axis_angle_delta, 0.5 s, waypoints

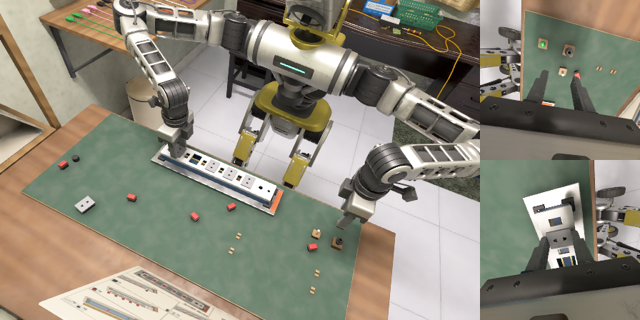R 376 -209 67, 0 0 -100, -100 -7 0, 39. L 370 285 133, 0 0 -100, 100 7 0, 40. Base. Camera 809 156 728, -59 -22 -78, -47 87 11

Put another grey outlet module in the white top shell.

right position: 0.0 0.0 -1.3; gripper: 0.1
left rotation: 0.61 0.73 -0.31 0.1
base: 0.0 0.0 0.0
